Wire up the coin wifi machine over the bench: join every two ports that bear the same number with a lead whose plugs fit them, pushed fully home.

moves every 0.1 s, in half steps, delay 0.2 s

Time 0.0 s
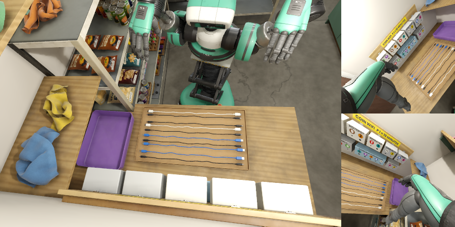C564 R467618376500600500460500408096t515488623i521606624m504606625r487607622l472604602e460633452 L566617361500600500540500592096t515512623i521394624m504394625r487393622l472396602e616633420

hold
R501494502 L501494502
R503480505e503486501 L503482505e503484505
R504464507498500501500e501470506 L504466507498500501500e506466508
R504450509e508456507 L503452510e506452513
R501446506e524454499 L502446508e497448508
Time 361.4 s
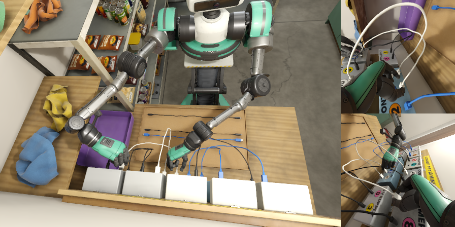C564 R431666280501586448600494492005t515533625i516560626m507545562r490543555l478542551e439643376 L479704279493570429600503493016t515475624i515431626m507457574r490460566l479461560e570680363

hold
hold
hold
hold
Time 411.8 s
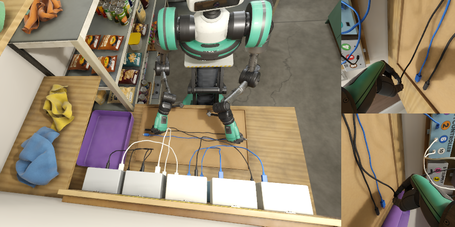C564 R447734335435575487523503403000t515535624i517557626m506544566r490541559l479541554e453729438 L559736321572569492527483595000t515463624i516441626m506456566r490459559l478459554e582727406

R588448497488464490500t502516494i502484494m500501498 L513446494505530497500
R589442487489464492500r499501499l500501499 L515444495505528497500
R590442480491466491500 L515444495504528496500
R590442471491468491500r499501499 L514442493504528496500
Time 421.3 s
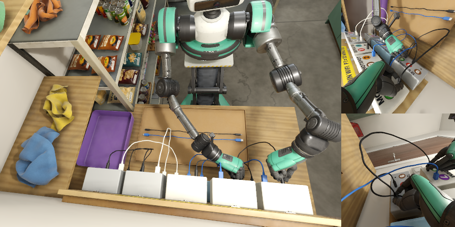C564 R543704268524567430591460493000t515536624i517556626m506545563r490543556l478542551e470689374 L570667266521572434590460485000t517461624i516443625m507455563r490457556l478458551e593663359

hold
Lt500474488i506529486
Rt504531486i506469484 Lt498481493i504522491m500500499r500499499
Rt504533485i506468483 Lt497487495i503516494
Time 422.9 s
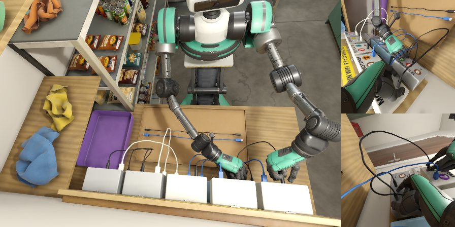C564 R543705268524567430591460493017t515525624i515569625m507544574r490541564l478539559e469690374 L570667266521572434591460485016t515475624i515432626m507457568r490459561l479460555e593664359

R501500502r500499501 Lr500500502
Lm500499502r500500502l500500502
R501500502
R499498503 L501498502r500500501
R498496505 L500496504m499499501l501501501
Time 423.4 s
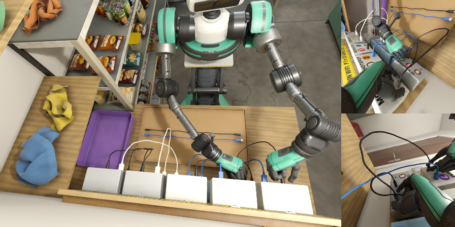C564 R543705268524567430591460493016t515525624i515569625m507544574r490540566l478539559e469690374 L570667266521572434591460485016t515475624i515432626m507457573r490459565l478460558e593664359

R496490506 L497490508
R497482513 L497484513
R500474522 L501478520500498500500
R501466538 L503476532498494501500
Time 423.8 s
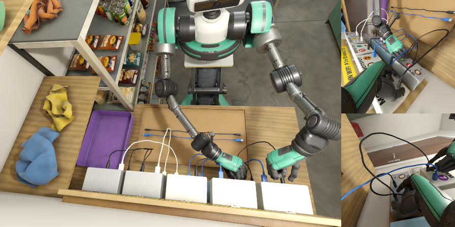C564 R542703269524567430591460493016t515525624i515569625m507544574r490540566l478539559e468690374 L570666267521572434591460485016t515475624i515431626m506456574r490460566l479461560e593664360

R505450555 L503472546496490502500
R507438568 L501474555496482502500
R507430577 L494480559496474504500
R502430581499502498500 L490496561494466505500
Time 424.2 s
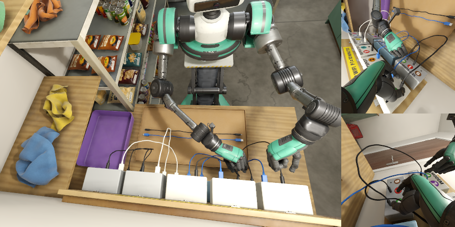C564 R543695278524567430591460493016t515525624i515569625m507544574r490540566l478539559e461692376 L570661274524571434591461491016t515475624i515431626m506456574r490460566l479461560e596667360

R497438584498506496500 L487512560494464505500
R484460584496512496500 L487528560494464505500
R464490580492522493500 L487540560492464506500
R446520576490532489500 L490550561492466506500
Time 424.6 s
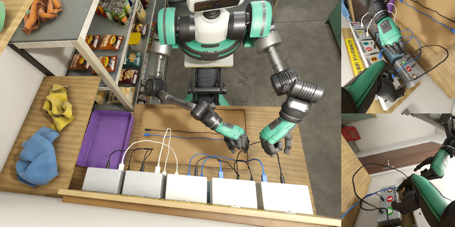C564 R543681295523565428590458491016t515525624i515569625m507544574r490540566l478539559e453694379 L568661287537569438592464515016t515475624i515431626m506456574r490460566l479461560e599677363

R435536568490536489500 L491556558494470505500
R429544560492538493500 L492560555496472504500
R424550549496540497500 L493566553496474504500e506562539
R419558540502540499500 L494570550496474504500
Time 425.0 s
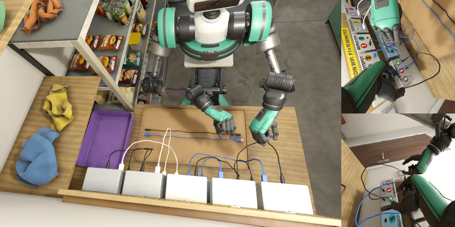C564 R531685311511559420583451475016t515525624i515569625m507544574r490540566l478539559e445708393 L567672300548567444587470539016t515475624i515431626m506456574r490460566l479461560e602691370

R416560533505540502500 L493574548494474505500
R414560529509538505500 L492572546494474505500
R412562526512538505500 L492572542495476503500
R428552518512532505500 L494558532496480502500
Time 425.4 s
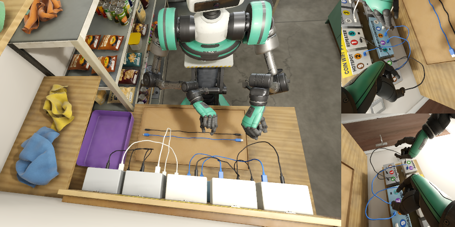C564 R513697319489560421573451452016t515525624i515569625m507544574r490540566l478539559e442719411 L565687311556567451579475556016t515475624i515431626m506456574r490460566l479461560e604704379

R462530508507518505500 L496530515
hold
hold
L500500500500500500500
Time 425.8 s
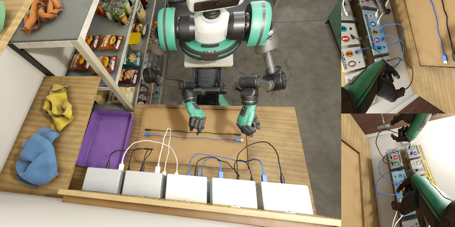C564 R501705322474564428564456438016t515525624i515569625m507544574r490540566l478539559e440722421 L564696317560566455573478565016t515475624i515431626m506456574r490460566l479461560e606711387

hold
hold
R464522509505514502500t500505500i500495500 L495528513499490503500t500497501i500505500
R427546516511528504500 L493556526496480504500
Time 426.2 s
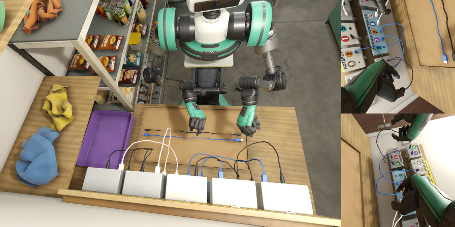C564 R501705322473564428564456437016t515525624i515569625m507544574r490540566l478539559e440722421 L564696317560566455573478565016t515475624i515431626m506456574r490460566l479461560e606711387

R409556523514534506500t500501500i500499500 L490568529493474504500t500496501
R408554526514534506500t501509498i502491498m500500499r500500499 L489566528493474504500t500496499i501505499
R410554525514534506500t500501500i500498500m500500501r500500501 L490566525494474505500t501488497i502512497m500500498r500500498l500499498
R410554525514534506500t501508498i501491498m500500499r500500499 L490566521494472505500t500498500i499500500m500500501r499500500l500499500
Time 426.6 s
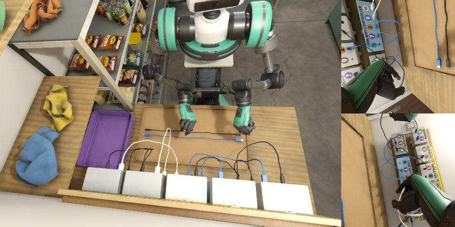C564 R485715326459568439552463423011t515529624i515565625m507544574r490540566l478539559e438723428 L563707322564567462563482576011t516472625i515436626m506456574r490460566l479461560e606715392

R408552526514534506500t501516494i502484494m500500497r500500497l501500498 L489566519494472505500t499501501i499497501m500500501l500500501
R406550527517532507500t499497501i499503501m500500501r500500501l501500500 L489564519494472505500r500500501
R408548526517534507500r500500501 L490564516494470505500
R410546525517534507500t499490503m500500502r500500502e490492516 L491564513493470504500
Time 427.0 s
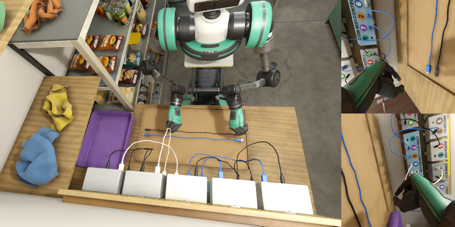C564 R465726332444572459533474409000t516540621i517552622m507544572r490540564l479539558e435722437 L561722326568568472547489587006t515468624i515438625m506456574r490460566l479461560e604720400

R414544525519534506500l500500501 L493562512493470504500i500499500
R416544524519534506500i500501500 L493560512492472506500
R421544521519534506500 L492558511494474505500
R429542519519532506500 L493554508493476504500
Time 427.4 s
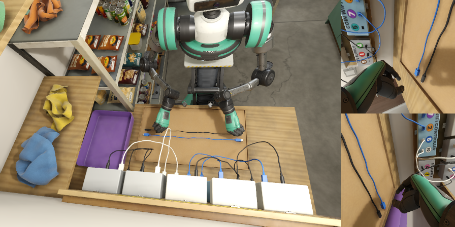C564 R446736338434573483511487401008t515530624i515563626m507544574r490540566l479539559e433721441 L559735330571569484527495596007t515469625i516438626m506456575r490460566l479461560e599724405

R446538513513524505500 L496546504495480503500
R466534508510516502500 L496536502497488504500
R485520505505508502500 L498520501
L500506500500498500500
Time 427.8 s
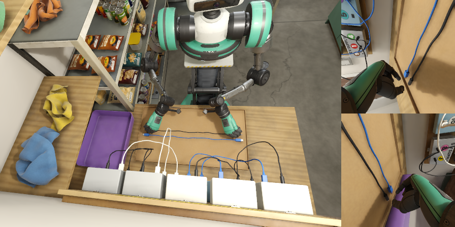C564 R432745342430571505491499400008t515530624i515563626m507544574r490540566l479539560e434722441 L558746332571570492511500599008t515469625i516437626m506456575r490460566l479461560e594727409

hold
hold
hold
R501508502500496500500 L501508502500502500500
R502518504500492500500 L500518504
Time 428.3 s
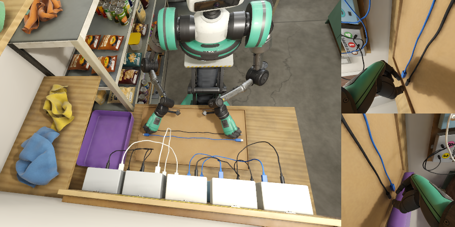C564 R431747343430571508489500401008t515530624i515563626m507544574r490540566l479539560e434722441 L558748332571571493509500600008t515469625i516437626m506456575r490460566l479461560e593727409

R504522503 L500524504500502500500
R504520503500496500500 L499522503
R503518501 L500518500500502500500
R500514500t500503500i500497500 L500512500t500496500i500503500
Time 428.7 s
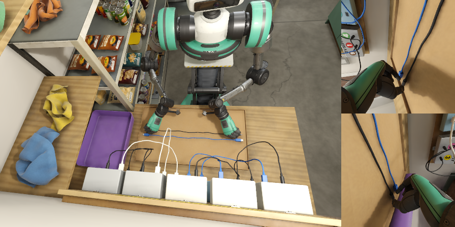C564 R431750343429571506492500400008t515530624i515563626m507544574r490540566l479539560e434721443 L558751332571571492511500599008t515469625i516437626m506456575r490460566l479461560e594727410

R500508500t500505500i500495500 L500508500t500494500i500505500
R500504500t500505500i501494500 Lt500494500i500505500
R500502500t500505500i501494500 L500502500t500494500i501506500
R500502500t500505500i500497500 Lt500497499i500503499
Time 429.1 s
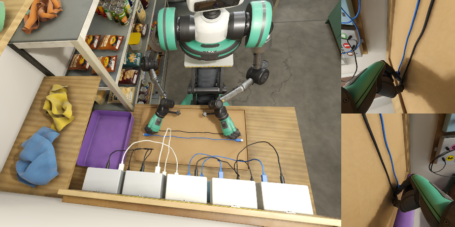C564 R431753343429571505493500400004t515533624i516560626m507544574r490540566l479539560e434722443 L558754332571570492511500599002t515465625i516440626m506456574r490460566l479461560e594727411

Rt501503499i501495498 L500502500t501493497i501507497m500500498r500500498l500500498
Rt501507497i502491496m500500497r500500497l500500498 Lt502490496i502510496m500500497r500500497l501500497
Rt501509496i502489495l501500497
Ri502490497m500500497r500500497 Lt502490497i502511497m500500497r500500497l501499497
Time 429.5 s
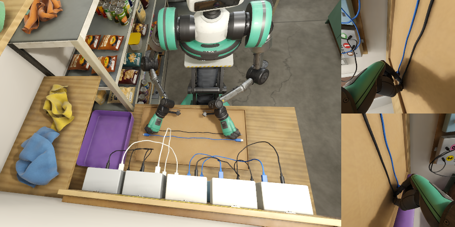C564 R432753343429570505493500400001t515535625i516558626m507544574r490540566l479539560e434722443 L558754332570570492511500599000t515464624i516442626m506456574r490460565l479461559e594727411

R501500502m500500497r500500497l501501497 L500500500t501491497i501510497m500500497r500500497
R500488500t501507498i501492498m500500497r500500497 L500490500t501493498i501508497m500500497l500500498
R498478496t501506499i501493498m500500497r500500497l500500498 L499478498m500500497r500500497l500500498
R497474486502500499500t501504499i500495498m500500497r500500497l500500498 L498474487t501494498i501506498m500500497l500500498
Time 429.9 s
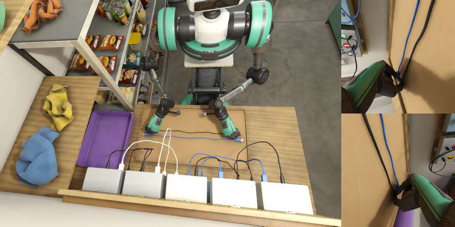C564 R432753343429571505493500400000t515536624i516557626m507544570r490540562l479540556e434722443 L558754332570570492511500599000t515463624i516442626m506456570r490460561l479460556e594727411

R497480477504500500500t501504499i500496499r500501498l500501498 L497480477504500500500m500500497r500499498l500499498
R498490470508500498500r500502500l500501500 L498490470509500500500t501494499i501505499
R499498467511500499500m500500501 L497498466513500498500t501495499l500499500
R497502468515500499500 L495502467515500499500m500500501r499499501l500500501
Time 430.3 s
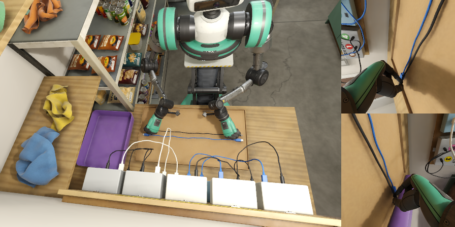C564 R431748340430571507493502400001t515535624i516557626m507544567r490540559l479541553e434722440 L557750329570571493511498599000t515464624i516442625m506456566r490459559l479460553e593727409

R498502470517500498500 L495502471517500498500
R499504480513500498500 L498504483511500499500
R499506494 L501506493504500500500i500505498
hold
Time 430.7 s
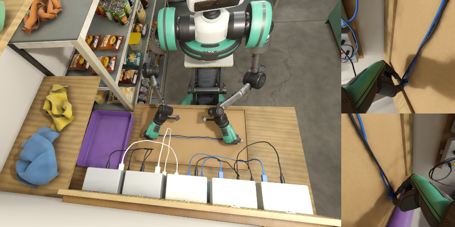C564 R431749334430570514493513401001t515535624i516557626m507544568r490542560l479541554e437722430 L557750323571570501511487599000t515464625i516442626m506456567r490458559l478459554e588725402

hold
Lm500501501r500500501l501500501
hold
Lt501495499i501504499
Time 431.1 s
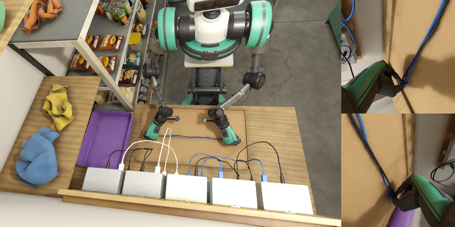C564 R431750334430570515493514401001t515535624i516557626m507544568r490542560l479541554e437722429 L557751323571570502511486598000t515464625i516442625m506456567r490458560l478459554e587725401

R500502500t501503500i501496499r500499501l500499501 L501502502t501496499
R500504500m500500501 L501504502i500503499m500500501
R500506500i501497499 L500506500r500501501l500501501
R500508500t501503499i500498499m500500502r499500501l501500501 L500508500m500500501
Lt501497499m500500501
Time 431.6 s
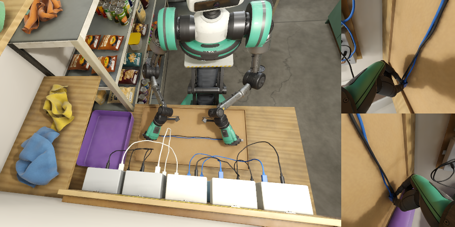C564 R431750334430570515493514401001t515534625i516557626m507544568r490541561l478540555e437722429 L557751323571570502511486598000t515464625i516442625m506457568r490458561l479459555e587725402

Rr500500501 Li500503500r500500501
Rr500500501l500500501 L499504498m500500501l501500501
Rm500500501 Lt502496499i500502499m500500501r500500501
Rr500500501
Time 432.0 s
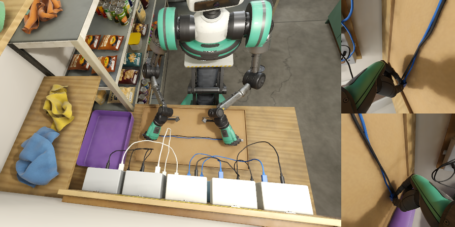C564 R431750334430570515493514401002t514534625i516557625m507544570r490541562l479540556e437722429 L557751323571570502511486598001t514465625i516442626m506457569r490459562l478460556e587725402

R499504498 Lm500500501
R499506498 L500502500
hold
L500502500
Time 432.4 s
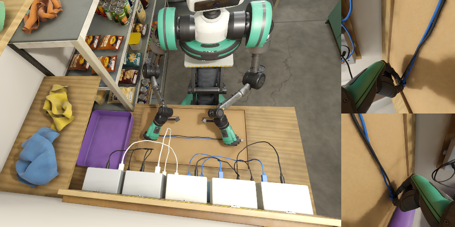C564 R431751334430570515493514401002t514533625i516557625m507544571r490541563l478540557e437722429 L557752323571570502511486598001t514465625i516441625m506456571r490459563l479460557e587725402

hold
R500502500
R500500500t502506498i500497499e491496500 L501498497t502495499i500504499r500500501
R505486502500498500500t503511497i501493498 L502484499500502500500t503490497i502509498m500500499r500500499
R513468503497494499500t503516495i502487496m500500497r500501497l500500498 L504464500501506502500t503484495i502514495m500500497r500499498l500499498
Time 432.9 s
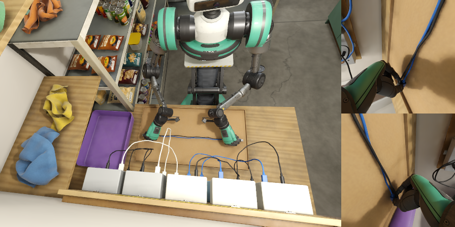C564 R431751334430570515493514401002t514534625i516557625m507544571r490541563l478540557e437722429 L557752323571570502511486598001t514465625i516441625m506456571r490459563l479460557e587725402

R529450505494486496500t502512497i502489497r500500497 L513444498503516505500t502488496i502511496r500500497e530492494
R549440509491478495500t501506498i501493497m500500497r500500497l501501498 L521434498504524509500t501493498i501507498m500500497r500500497l500500498e545492496
R564436513488472495500m500500497r500501497l501501498 L530432501504530512500m500500497r500500497l500499498
R574440515488470493500t501507498i501492497m500500497r500501498l500501498 L532438502504532512500t501492498i501508498m500500497l500499498
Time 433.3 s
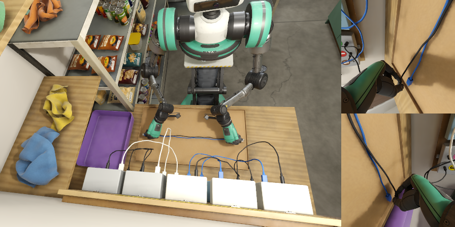C564 R435744334431572508501511401000t515536624i516557626m507544568r490541560l478540555e435721430 L558744322569572497519485597000t516464624i516442625m506456568r490459561l479460555e590724401

R580438512488468493500t502510497i502491497m500500497r500501498l500500498 L536442500504534512500r500499498l500499498
R583440510489468492500t502511497i502489497m500500497r499501498l500501498 L540446500504534512500m500499498
R583438506489468492500t502513496i502488496m500501498 L543450501501534511500t501490497i502510497m500499498r500499498l500500499
R584436498489470492500t502514495i502486495 L544452503501532511500t501488496i502511496l500500499
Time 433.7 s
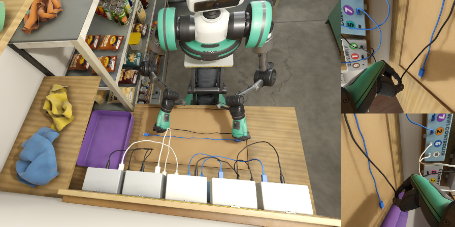C564 R451730336435574485523501403000t516535624i516557625m507544565r490542558l478541553e434721433 L565731322560578483543485589000t516464625i516442626m507456565r490458558l478459553e601723403

R581436489489472492500t502515495i502485494r500501499l500500499 L546454502500532509500t501487495i502513495r500499499
R580436481491472491500 L547456499498532510500t501485495i502514495m500500499
R577434471491472491500t501513496i502486495 L547460497496530511500t501484494i502516494
R576434464491474491500t501509497i501491497m500500499 L547464495495530509500
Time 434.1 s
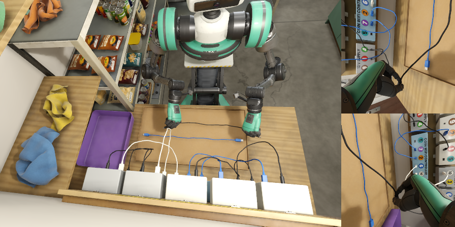C564 R469717334444576466544492410000t516536624i516557625m507545563r490543556l478542551e436722429 L574721322549582470565489576000t516464624i516442626m507455564r490458556l478459552e613719407

R574434461491476491500t501507498i501493498 L547468490495530509500t502484495
R573434457491476491500i501493498m499500500l501500501 L546470489494530510500r499499499
R573432457491476491500t501509497i501492497 L546472484494530510500
R571432458492476493500t501508498 L545476482494530510500t502487495i502513495l500499499
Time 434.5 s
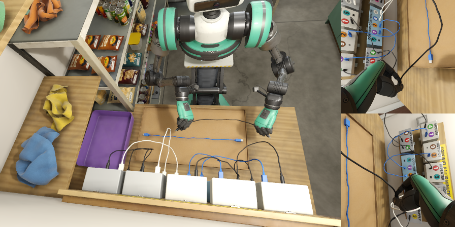C564 R486703326457576452559484421001t516535624i516557626m507545562r490543556l478542551e443721415 L583714320535584458580497560000t515463624i516442626m507455563r490457556l478459552e623715412

R569432459492476493500t501509497i501490497 L543478479492530511500t502485494i503515494
R569432459491474491500t501511497i502489497 L540480478492532511500t502487495i503513495
R570434461491474491500t501513496i502488496e518460442 L539482479489532510500t502485495i503515494
R565434461491476491500t502514495i503486494l500500499e507450443 L536482478489532510500t502484495
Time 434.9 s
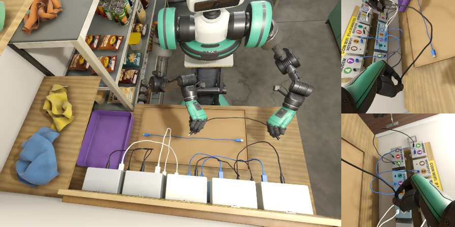C564 R502689317470575441571476433001t516535624i516557626m506545563r490543556l478542551e452717400 L592709315518583447591506540000t515463624i516443625m507455563r489456556l478458551e629712415

R561438461491476491500t502515495i503484494e497446445 L533484477489534510500t502487496i501513495
R560442459491474491500e498446452 L529486477489534510500t501491497i500508497
R558444455491474491500e496444455 L522488473489534510500t501493498i500507498
R558442455490472489500i501485494e500444460 L514488466489532510500m500500501r500501501l501501501
